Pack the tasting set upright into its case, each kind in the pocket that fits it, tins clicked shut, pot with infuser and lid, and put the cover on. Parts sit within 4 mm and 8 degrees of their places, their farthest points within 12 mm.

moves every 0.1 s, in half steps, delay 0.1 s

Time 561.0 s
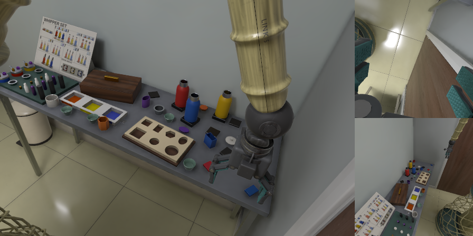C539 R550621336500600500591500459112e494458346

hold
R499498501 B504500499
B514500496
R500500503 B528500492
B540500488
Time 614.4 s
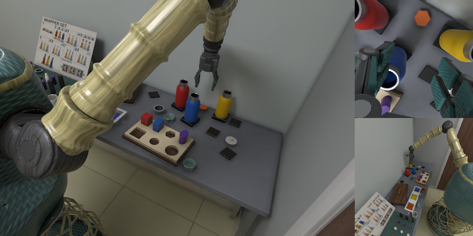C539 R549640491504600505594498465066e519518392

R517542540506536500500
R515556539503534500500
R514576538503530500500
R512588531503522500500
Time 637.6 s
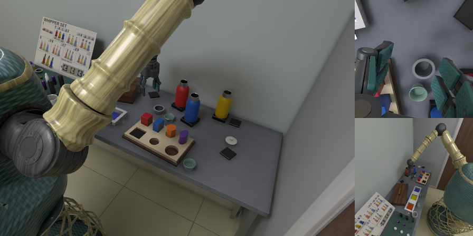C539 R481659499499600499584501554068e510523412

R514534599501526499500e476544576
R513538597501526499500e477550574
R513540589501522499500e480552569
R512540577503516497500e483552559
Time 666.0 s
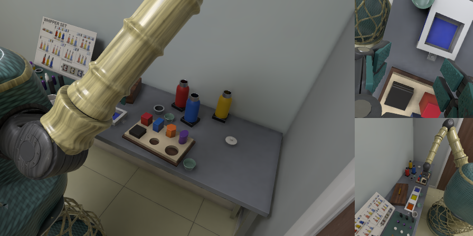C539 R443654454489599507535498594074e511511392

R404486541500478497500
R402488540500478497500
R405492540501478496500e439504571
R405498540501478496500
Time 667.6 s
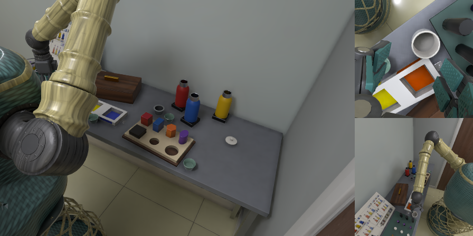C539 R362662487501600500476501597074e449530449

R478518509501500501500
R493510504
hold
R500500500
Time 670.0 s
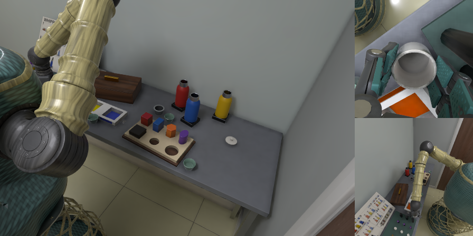C539 R360681490500600500476500597055e445543459

R504472498
R520454491
R538444480
R561448470e568462465
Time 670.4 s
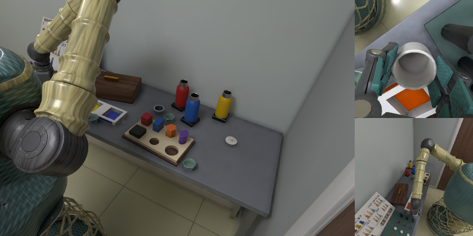C539 R364672488500600501476499597055e450536454

R582460462
R595472457
R595480454e582468453
R595480454e582474451
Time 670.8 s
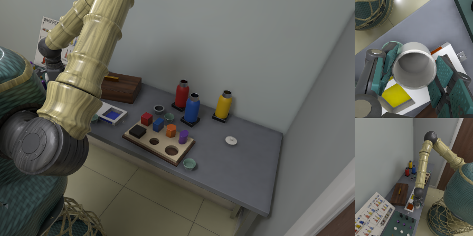C539 R383665478499600501476499597055e468528444

R598482454e583474446
R598482454e583476441
R598482454e581480437
R598482454e583482432
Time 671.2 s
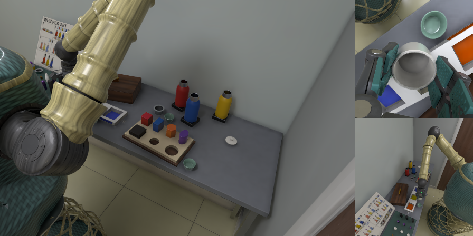C539 R405661468499600501476499597055e487523431

R598480454e583484427
R596482456e581490422
R599484456e581494417
R599486456e579498413
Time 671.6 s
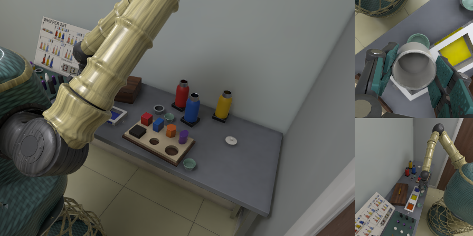C539 R426657458499600500476499597055e506520413

R598492454e579504413
R598500454e575510411
R600506454e572516409
R600508454e569522406
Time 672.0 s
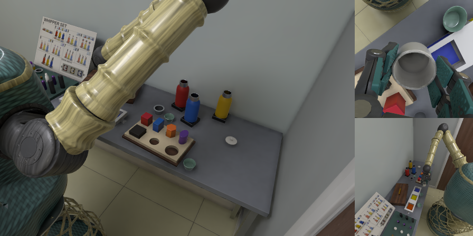C539 R448656448499600500476499597055e524523392

R600510454e563526403
R599512456498500496500e559530402
R599514456e558534398
R599514456e553536394
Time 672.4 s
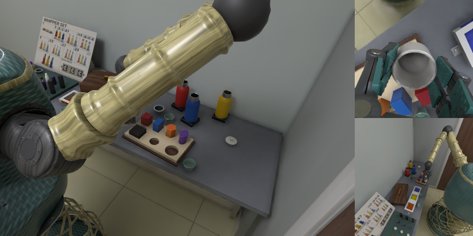C539 R469659438499600500476500597055e539530369

R600512454e547540388
R600512454e542546383
R600512454e534550384
R600512454e529554382
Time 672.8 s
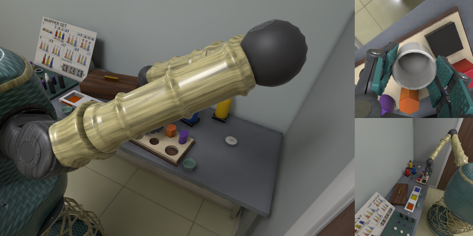C539 R491662428498600500476500597055e549541342

R599514456e522558386
R588518459498500496500e515558405
R574520465e510548425
R550522479e507534457
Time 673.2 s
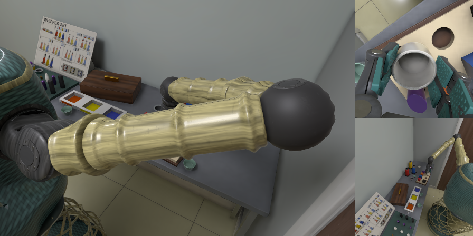C539 R510665419499600500475499597055e553555320

R528520491
R513512495
hold
hold
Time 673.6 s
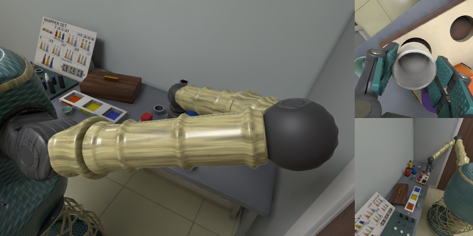C539 R513668418500600500475500597055e554557317

hold
R497508503
R496516504
R496522504
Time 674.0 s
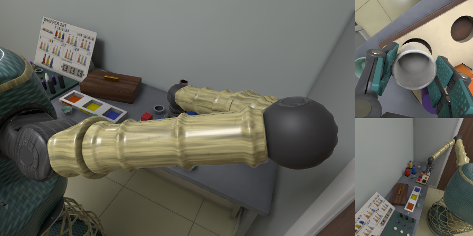C539 R513670418500600499476500597055e554557319

R497522503
R497522500
R499518501
R499516501
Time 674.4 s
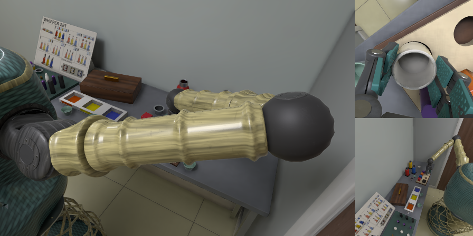C539 R513675418500600500476500597055e555557323

R500514500e504510504
hold
R499500499
hold
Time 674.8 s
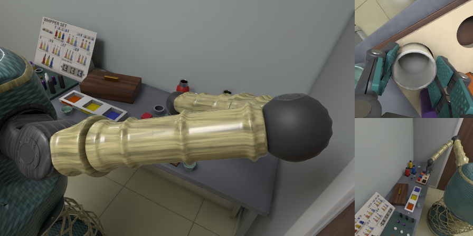C539 R513677418500600500476500597055e555559323

hold
R499500501500500500518
hold
hold
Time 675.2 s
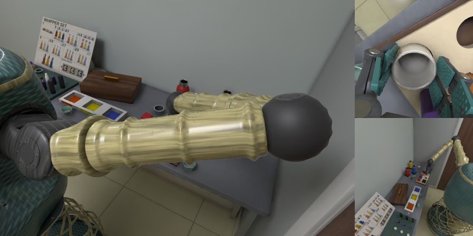C539 R513677418500600500476500597074e555559323

hold
R500496500
R499486501
R499474504
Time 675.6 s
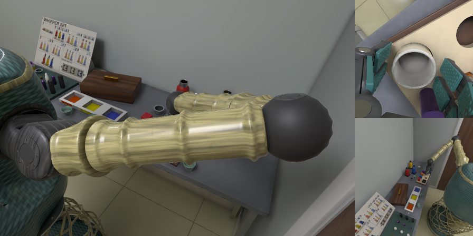C539 R513676418500600500476500597073e555558323

R495454517
R490438531500504500500e488466516
R485438551500516500500e486454541
R482444568500526500500e482444568
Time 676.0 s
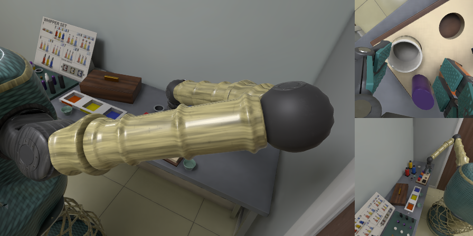C539 R511664425500600500481500598073e552550327

R481458573500532500500
R481468573501534501500
R481476573501536501500
R481480573501536501500
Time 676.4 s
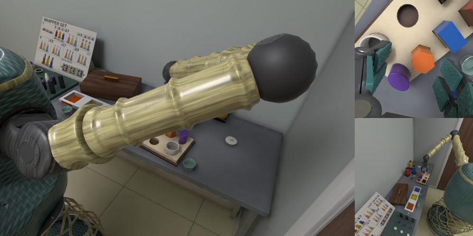C539 R507656441500600500507500600073e547538345

R480488574501536501500e477472580
R481492576501536501500e478478579
R481500576501536501500e476480584
R481506576501536501500e473484584
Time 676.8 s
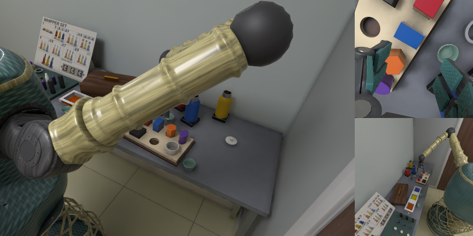C539 R503655458500600500535500594073e541532364

R481512576501536501500
R481516573501536501500
R482522571501536501500
R482526571503534500500
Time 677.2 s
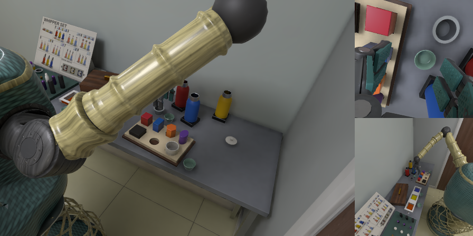C539 R499659475500600499560501580073e534530384

R482530568501528499500e473510579
R484534564500520500500
R492532544501512501500
R495524523
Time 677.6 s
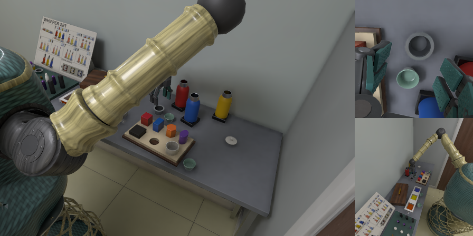C539 R495666488500600499572501569073e529533400

R497510506
R499502501
hold
hold
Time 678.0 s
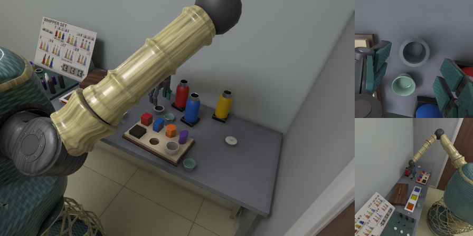C539 R495667489500600500572500569073e529534401

R500508500
R497520500
R497534503
R497542503
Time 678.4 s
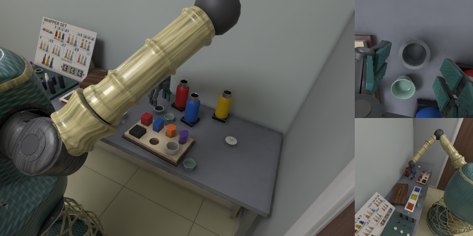C539 R495672490500600500572500569073e528536404

R499538501
R500530500e503518514
R500522500
R500516500
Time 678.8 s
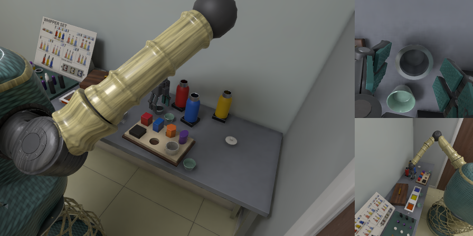C539 R495679490500600500572500569073e529539407

R500508500
R497502500
hold
R500500500
